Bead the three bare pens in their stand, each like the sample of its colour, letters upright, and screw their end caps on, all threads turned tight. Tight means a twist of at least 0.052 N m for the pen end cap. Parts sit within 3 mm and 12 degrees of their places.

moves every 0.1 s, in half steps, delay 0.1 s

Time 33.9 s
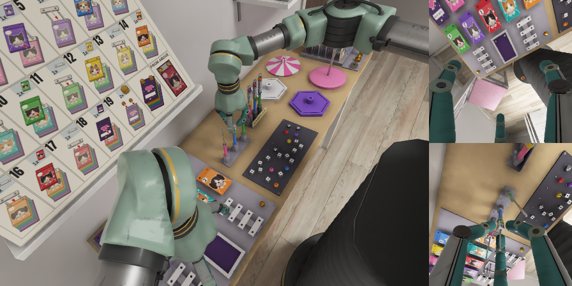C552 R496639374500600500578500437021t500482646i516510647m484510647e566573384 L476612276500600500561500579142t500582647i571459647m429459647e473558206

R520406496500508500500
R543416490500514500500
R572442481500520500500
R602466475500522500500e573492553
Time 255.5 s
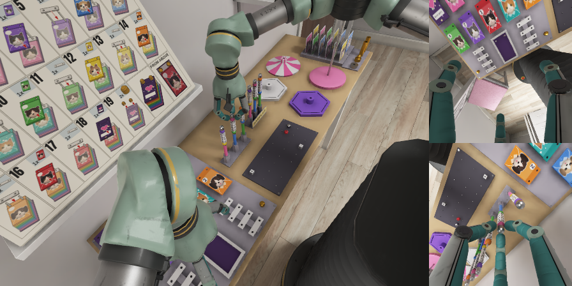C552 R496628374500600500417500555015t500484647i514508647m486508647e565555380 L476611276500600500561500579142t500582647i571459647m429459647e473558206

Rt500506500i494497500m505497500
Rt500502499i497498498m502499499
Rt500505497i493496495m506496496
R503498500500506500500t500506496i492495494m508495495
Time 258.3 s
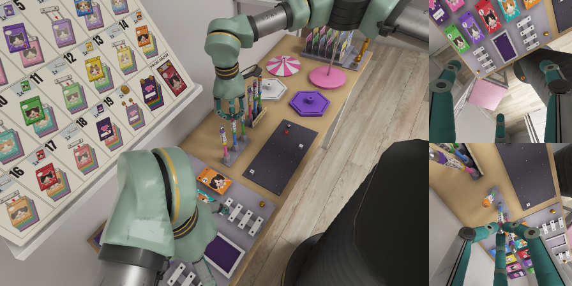C552 R496628374500600500481500402009t500488647i511506647m489506646e566562383 L476611276500600500561500579142t500582647i571459647m429459647e473558206

R503498500500652500500
R506496500500652500500
R504496501500654500500
R504496501500646500500
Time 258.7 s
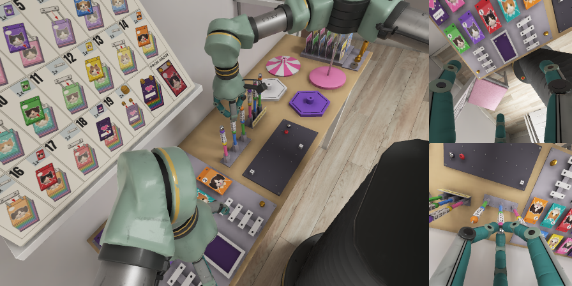C552 R496628374500600500422500438009t500488647i511506647m489506646e566564383 L476611276500600500561500579142t500582647i571459647m429459647e473558206

R503498500500608500500
R503498500500564500500
hold
hold
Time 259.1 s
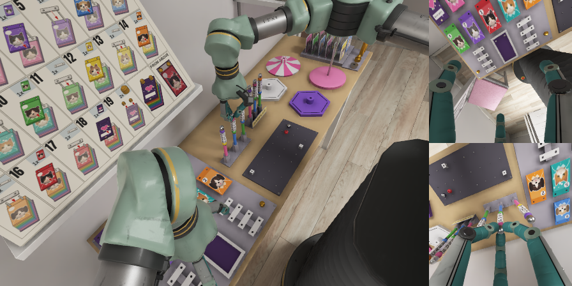C552 R496628374500600500400500499009t500488647i511506647m489506646e566566384 L476612276500600500561500579142t500582647i571459647m429459647e473558206

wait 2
Rt500505498i495497497m504496498
Rt500502499i498499499m501499499
Rt500499500i501500500m499500500
Rt500498500i502501500m498501500
Rt500497500i503502500m497501500
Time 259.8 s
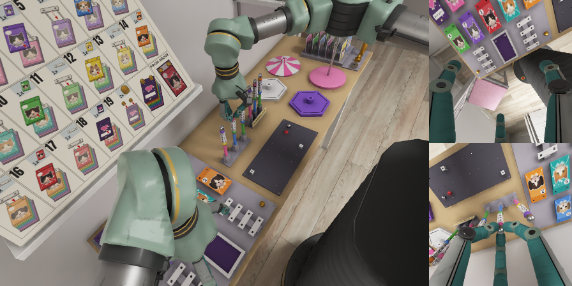C552 R496628374500600500400500501010t500487647i512507647m489507646e566566384 L476611276500600500561500579142t500582647i571459647m429459647e473558206

Rt500496500i503502500m497502500
Rm498501500
hold
hold
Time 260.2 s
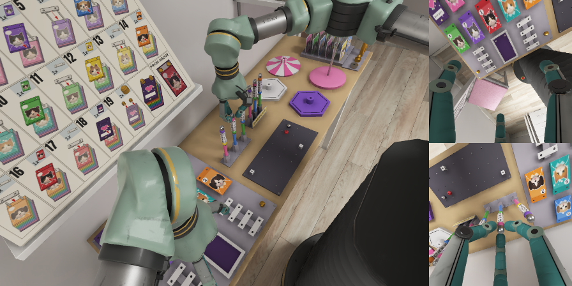C552 R496628374500600500400500501018t500483647i515509647m485509646e566566384 L476612276500600500561500579142t500582647i571459647m429459647e473558206

Rm499500500
R504498498500492500500
R504498498500456500500
R504498498500410500500
R503496500500374500500
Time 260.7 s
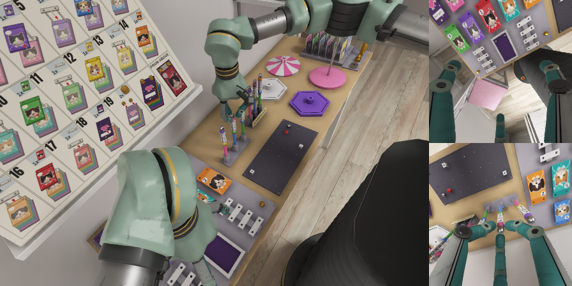C552 R496629374500600500400500491019t500482647i515509647m485509646e566566383 L476612276500600500561500579142t500582647i571459647m429459647e473558206

R503496500500356500500
R504498501500350500500
R504498501500348500500
R504498501500348500500
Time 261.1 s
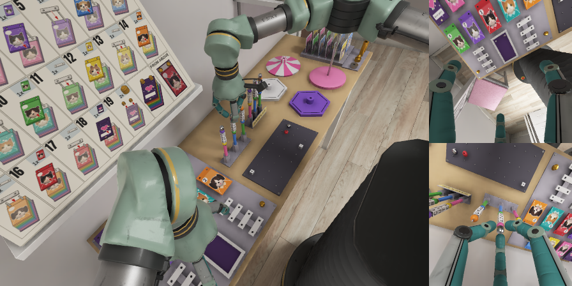C552 R496629374500600500433500426019t500482647i515509647m485509646e566564383 L476612276500600500561500579142t500582647i571459647m429459647e473558206

R503496500499348502500
R503498500500346500500
R503496500500346500500
R503498500500346500500
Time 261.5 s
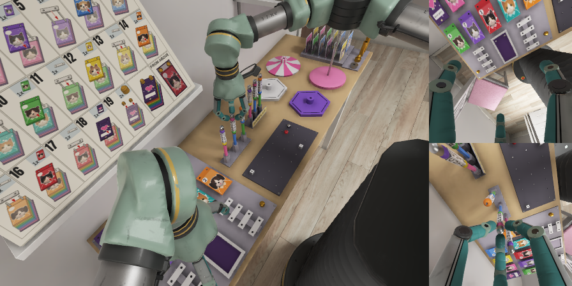C552 R496629374500600500508500400019t500482647i515509647m485509646e566561383 L476611276500600500561500579142t500582647i571459647m429459647e473558206

R504496498500348500500
R504498501499346502500
R504498501499346502500
R504498501500346500500
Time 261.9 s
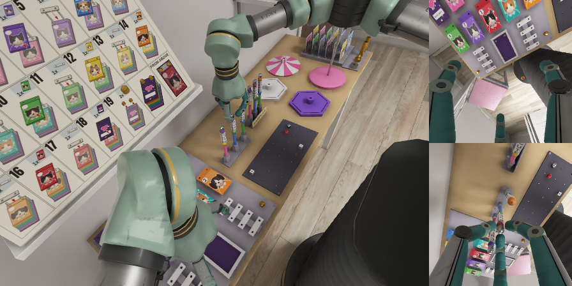C552 R496628374500600500578500438019t500482647i515509647m485509646e566559382 L476612276500600500561500579142t500582647i571459647m429459647e473558206

R504498501500346500500
R504496498500346500500
R503496500500348500500
R503498500500348500500
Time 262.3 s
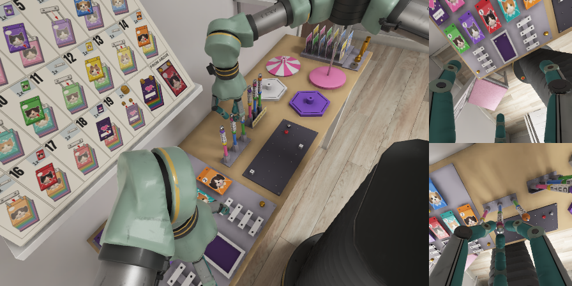C552 R496628374500600500599500515019t500482647i515509647m485509646e566558381 L476612276500600500561500579142t500582647i571459647m429459647e473558206

R503498500500348500500
R503498500499346502500
R504496498499346502500
R504498498500346500500
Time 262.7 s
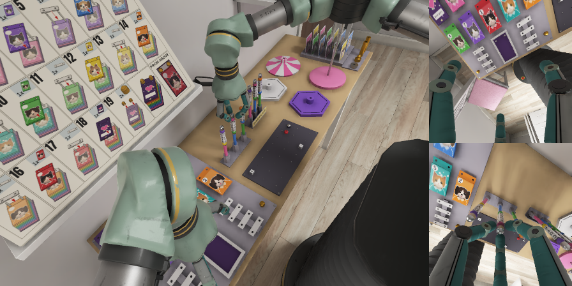C552 R496629374500600500557500582019t500482647i515509647m485509646e565557381 L476612276500600500561500579142t500582647i571459647m429459647e473558206

R504496501500346500500
R503498500500346500500
R503498500500346500500
R503498500500346500500
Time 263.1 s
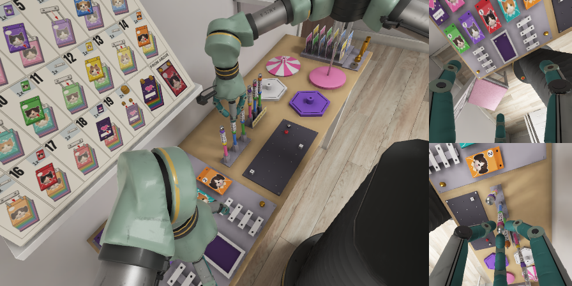C552 R496628374500600500489500599019t500482647i515509647m485509646e565556381 L476611276500600500561500579142t500582647i571459647m429459647e473558206

R504498501500354500500
R504498501500392500500
hold
hold
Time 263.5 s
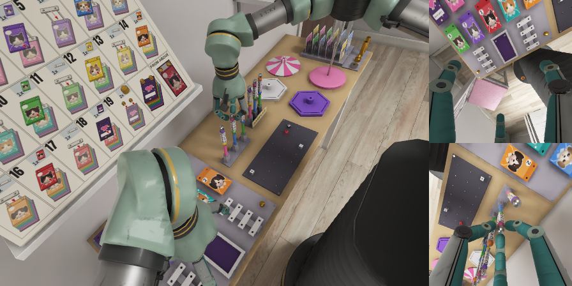C552 R496629374500600500420500560019t500482647i515509647m485509646e565555380 L476611276500600500561500579142t500582647i571459647m429459647e473558206

hold
hold
hold
Rt500505500i496497500m503498501
Rt500506500i495497500m504498501
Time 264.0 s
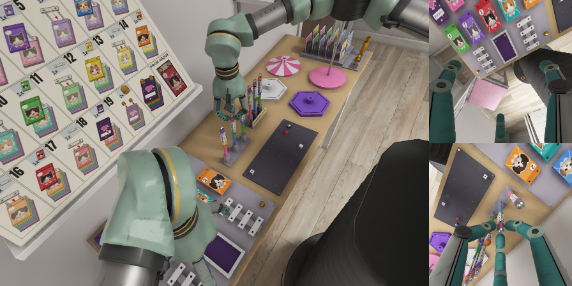C552 R496629374500600500416500555019t500482647i515509647m485509646e565555380 L476612276500600500561500579142t500582647i571459647m429459647e473558206

Rt500506500i495497500m505498500
Rt500506499i494497499m506497499
Rt500502499i497499499m503499499
Rt500504497i493496496m506496496
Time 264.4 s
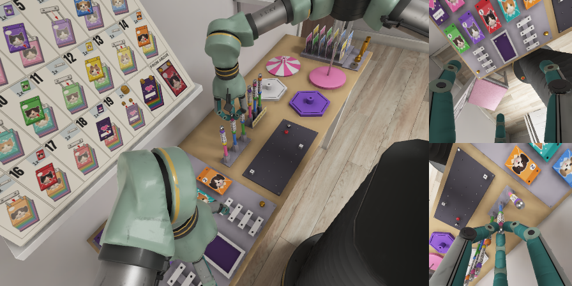C552 R496628374500600500416500555010t500488647i511507648m488507648e565555380 L476611276500600500561500579142t500582647i571459647m429459647e473558206

R503498500500506500500t500506497i491495495m509495495
R503498500500544500500i492495495m508495495
R504496498500588500500
R504496498500626500500t500506497m507495496
R506496500500644500500
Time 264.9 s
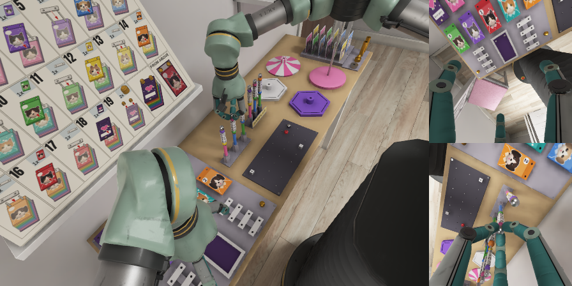C552 R496629374500600500427500568008t500488647i511506647m489507647e565555380 L476612276500600500561500579142t500582647i571459647m429459647e473558206

R504496501500650500500
R504496501500652500500
R504496501502654501500
R503496500502654501500
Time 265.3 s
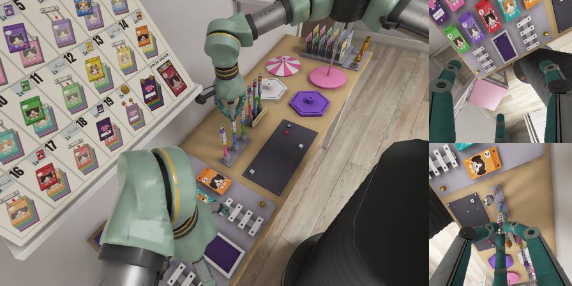C552 R496629374501600500495500600008t500488647i511506647m489507647e565556380 L476612276500600500561500579142t500582647i571459647m429459647e473558206

R503496500502654501500
R503496500500654500500
R503496500500654500500
R506496500500654500500
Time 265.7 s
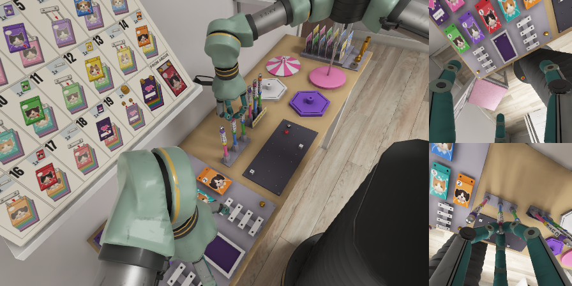C552 R496629374500600500577500564008t500488647i511506647m489507647e565557381 L476611276500600500561500579142t500582647i571459647m429459647e473558206

R506496500500654500500
R506496500502654501500
R503496500502654501500
R503496500502654501500
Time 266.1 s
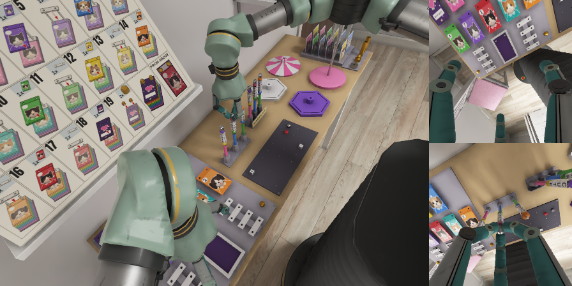C552 R496629374500600500599500488008t500488647i511506647m489507647e566558381 L476612276500600500561500579142t500582647i571459647m429459647e473558206

R503498500500654500500e494522500
R503498500500654500500
R503496500500652500500
R504496501500652500500i492497496m506494497
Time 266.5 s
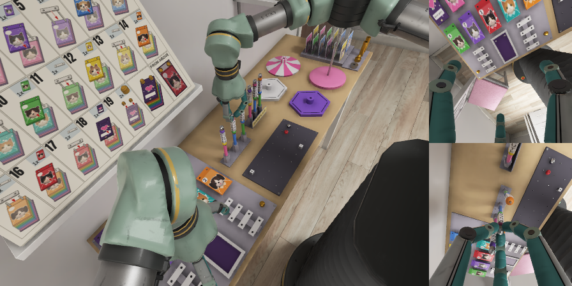C552 R496629374500600500559500419008t500488647i511506647m489507647e566560382 L476611276500600500561500579142t500582647i571459647m429459647e473558206

R506496500500654500500
R506496500500654500500
R504498498500654500500
R503498500502654501500
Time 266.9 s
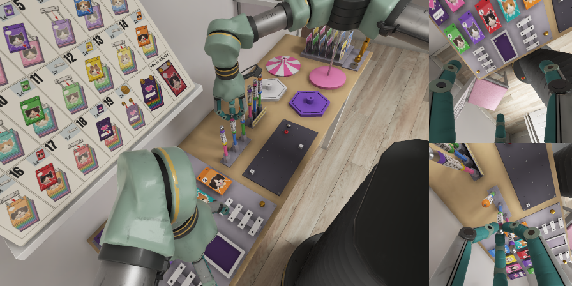C552 R496628374500600500481500402009t500488647i510506647m488506647e566562383 L476612276500600500561500579142t500582647i571459647m429459647e473558206

R503498500500654500500
R504498501500654500500
R503496500500654500500
R503496500500646500500
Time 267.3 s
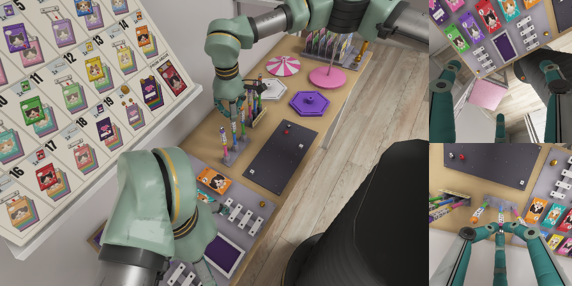C552 R496629374500600500415500447009t500488647i510506647m488506647e566564383 L476612276500600500561500579142t500582647i571459647m429459647e473558206

R503496500500608500500i493495496m508495496
hold
Rt500505498i494496497m507496497
Rt500504498i495497497m505497497
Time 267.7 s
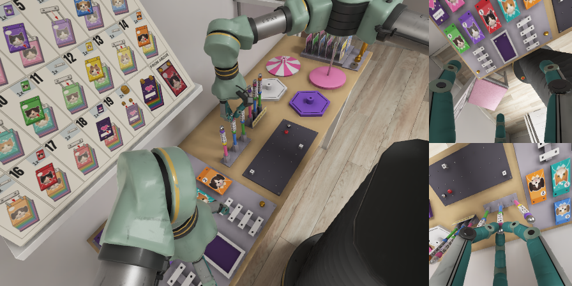C552 R496629374501600500400501499008t500488647i511506647m488506647e566566383 L476612276500600500561500579142t500582647i571459647m429459647e473558206

hold
Rt500505498m505496497
Rt500504498i496498498m504497498
Rt500501499i499499499m501499499
Rt500499500i501500500m499500500
Rt500498500i502501500m498501500
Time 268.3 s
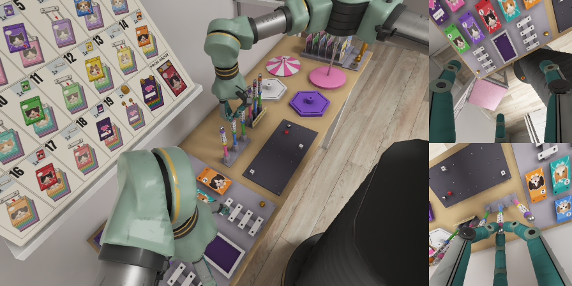C552 R496628374501600500400501501010t500487647i512506647m488507647e566566383 L476612276500600500561500579142t500582647i571459647m429459647e473558206

Rt500497500i503502500m497502500
Rt500496500i503502500m496502500
Rm497502500
Rm499501500
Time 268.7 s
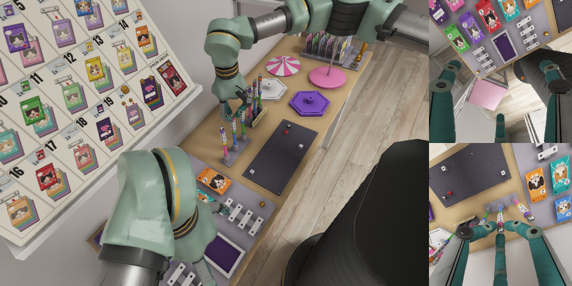C552 R496628374500600500400500501018t500483647i515508647m485508647e566566383 L476611276500600500561500579142t500582647i571459647m429459647e473558206

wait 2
R504498498502494501500
R504498498502456501500
R504498501500412500500
R504498501500374500500
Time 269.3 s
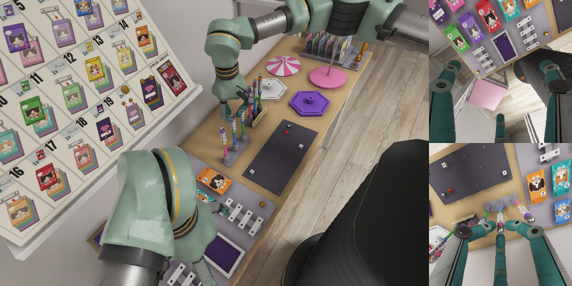C552 R496628374500600500400500491019t500482647i516508647m484509647e566565383 L476612276500600500561500579142t500582647i571459647m429459647e473558206

R503498500500356500500
R503498500500350500500
R503498500500348500500
R503498500500348500500
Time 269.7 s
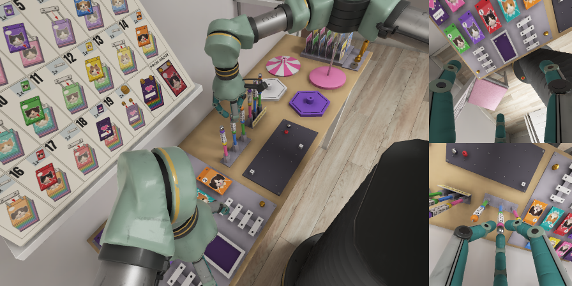C552 R496629374500600500433500426019t500482647i516508647m484509647e566563383 L476612276500600500561500579142t500582647i571459647m429459647e473558206

R504498498500346500500
R504498501500346500500
R504496501500346500500
R504496501500348500500
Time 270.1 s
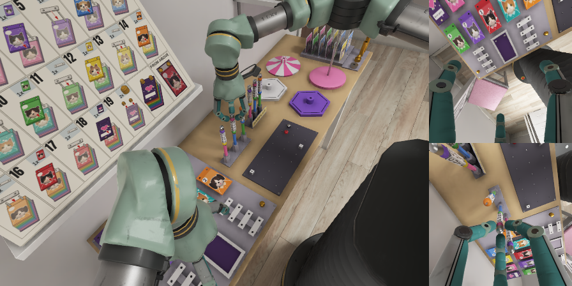C552 R496629374500600500498500400019t500482647i516508647m484509647e566561382 L476612276500600500561500579142t500582647i571459647m429459647e473558206

R503496500500348500500
R503498500500346500500
R504498498500346500500
R503498500500346500500
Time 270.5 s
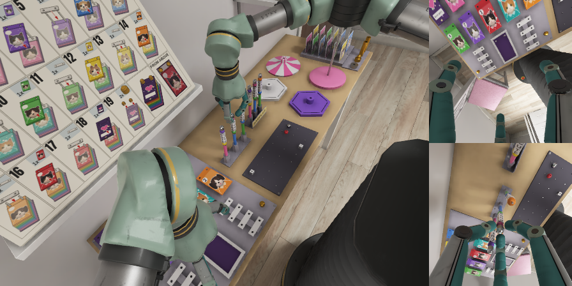C552 R496629374500600500578500438019t500482647i516508647m484509647e566559382 L476612276500600500561500579142t500582647i571459647m429459647e473558206

R504498501500346500500
R504496501500346500500
R504498501500348500500
R504498498500348500500
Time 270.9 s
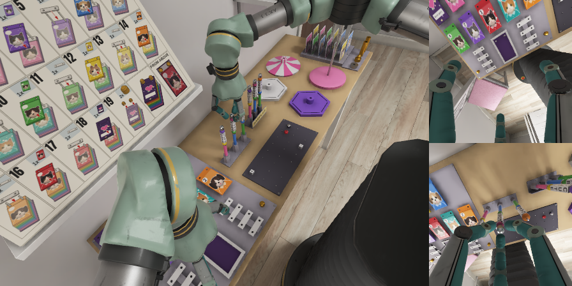C552 R496629374500600500600500504019t500482647i516508647m484509647e566558381 L476612276500600500561500579142t500582647i571459647m429459647e473558206

R504498498500346500500
R503496500500346500500
R503496500500346500500
R503496500500346500500
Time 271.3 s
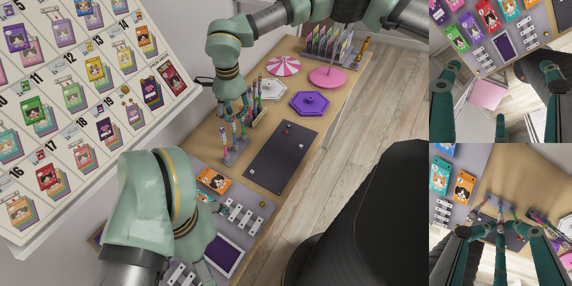C552 R496629374500600500565500576019t500482647i516508647m484509647e565557381 L476612276500600500561500579142t500582647i571459647m429459647e473558206

R503498500500346500500
R503498500500346500500
R504498501500348500500
R504498501500348500500
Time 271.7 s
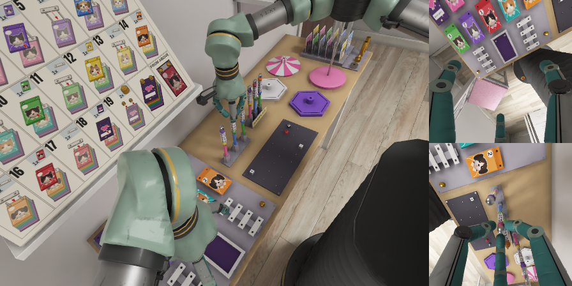C552 R496628374500600500479500598019t500482647i516508647m484509647e565556381 L476612276500600500561500579142t500582647i571459647m429459647e473558206

R504498501500354500500
R503498500500392500500
R504498498500436500500
hold
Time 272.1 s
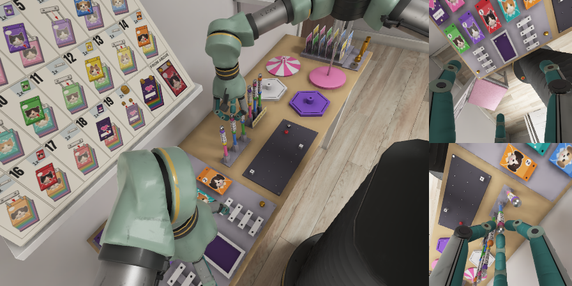C552 R496629374500600500420500560019t500482647i516508647m484509647e565555380 L476611276500600500561500579142t500582647i571459647m429459647e473558206

hold
hold
hold
Rt500505500i495498500m505497500
Rt500506500
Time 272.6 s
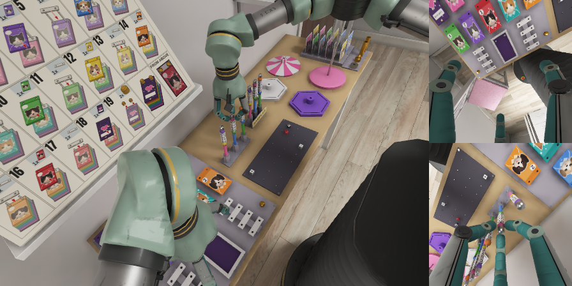C552 R496629374500600500416500555019t500482647i516508647m484509647e565555380 L476612276500600500561500579142t500582647i571459647m429459647e473558206

Rt500506499i494497499m506497499
Rt500506499i494497499m506497499
Rt500503499i497498498m504498498
Rt500505498i493496496m508495496
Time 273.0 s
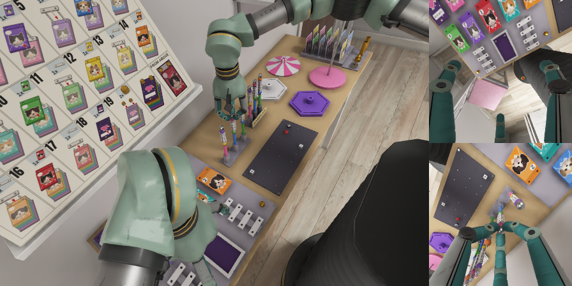C552 R496629374500600500416500555010t500488647i511506647m488507648e565555380 L476612276500600500561500579142t500582647i571459647m429459647e473558206

R503498500500508500500t500506497i492495495m509495495
R503498500500544500500i492496496
R503496500500588500500m508495495
R503496500500626500500
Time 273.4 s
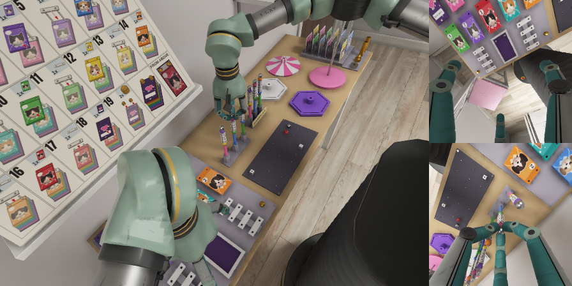C552 R496629374500600500419500559008t500489647i511506647m489507647e565555380 L476612276500600500561500579142t500582647i571459647m429459647e473558206

R504496501500644500500
R504496501500650500500
R504496501500652500500
R504496501500654500500
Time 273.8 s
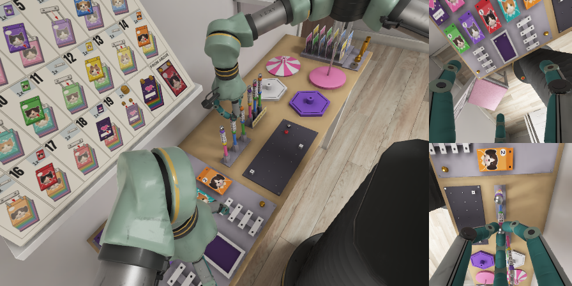C552 R496629374500600500476500597008t500489647i511505647m489507647e565556380 L476612276500600500561500579142t500582647i571459647m429459647e473558206

R503496500502654501500i491498496m507494496
R504496498502654501500
R504496498502652501500
R504496498500652500500
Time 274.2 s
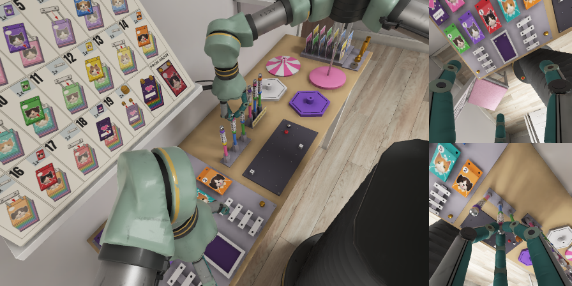C552 R496629374500600500554500584008t500489647i511506647m489507647e565556381 L476612276500600500561500579142t500582647i571459647m429459647e473558206

R504496501499654502500
R504498501500654500500
R504498501500654500500
R504498498500654500500
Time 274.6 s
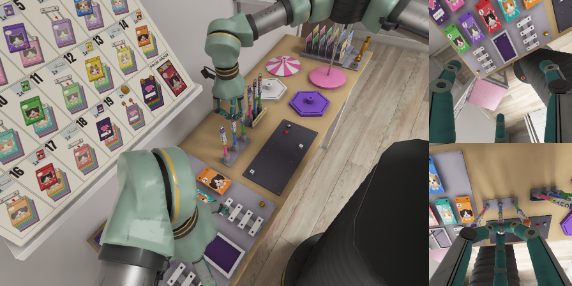C552 R496629374500600500598500518008t500489647i511506647m489506647e566557381 L476612276500600500561500579142t500582647i571459647m429459647e473558206

R503496500500654500500
R504496498500654500500e496520502
R503496500500652500500
R503498500500652500500
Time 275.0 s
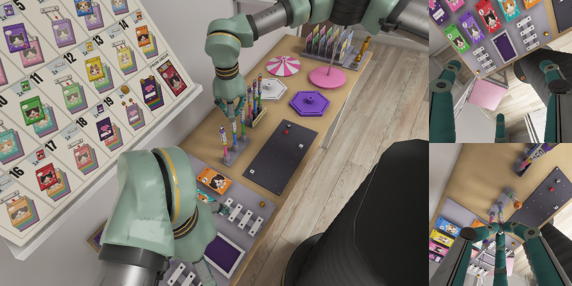C552 R496629374500600500580500441008t500489647i511506647m489506647e566559382 L476611276500600500561500579142t500582647i571459647m429459647e473558206

R504498501500652500500
R506498500500654500500
R506496500500654500500
R504496498500654500500
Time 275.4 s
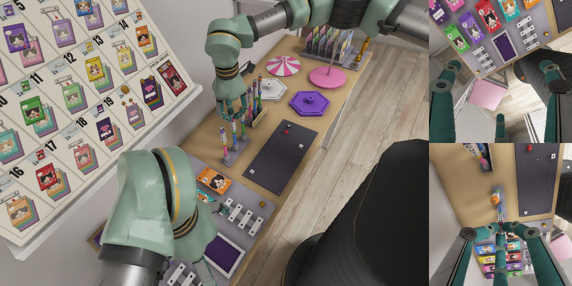C552 R496629374500600500512500401008t500489647i511506647m489506647e566561383 L476611276500600500561500579142t500582647i571459647m429459647e473558206

R503498500500654500500
R503498500500654500500
R503498500500654500500
R503496500500654500500
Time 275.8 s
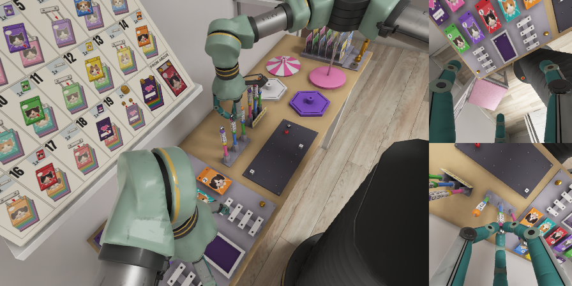C552 R496629374500600500436500423008t500489647i511506647m489506647e566563383 L476612276500600500561500579142t500582647i571459647m429459647e473558206

R503496500500646500500
R503496500500608500500
hold
hold
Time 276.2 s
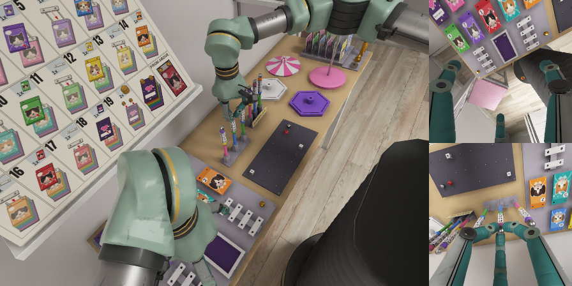C552 R496629374500600500401500489008t500489647i511506647m489506647e566565383 L476612276500600500561500579142t500582647i571459647m429459647e473558206

hold
hold
hold
Rt500504498i494498498m506497497
Rt500501499i498499499m502499499
